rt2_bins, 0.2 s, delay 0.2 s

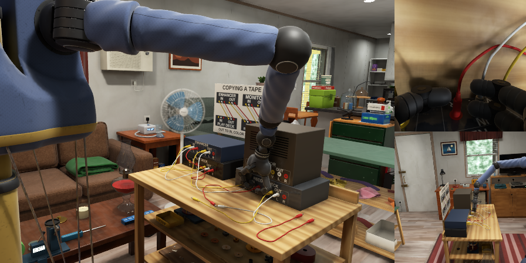R 767 -438 831, 18 25 -95, 16 95 28, 22, tips 0 -23 158, 15 22 160, -15 21 159. Base. Camera -414 -1041 1319, 77 61 -18, 62 -78 3

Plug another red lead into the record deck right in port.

0 120 127 137 128 128 127 211 128 128 128 128 128 128 128 128 128 128 128 128
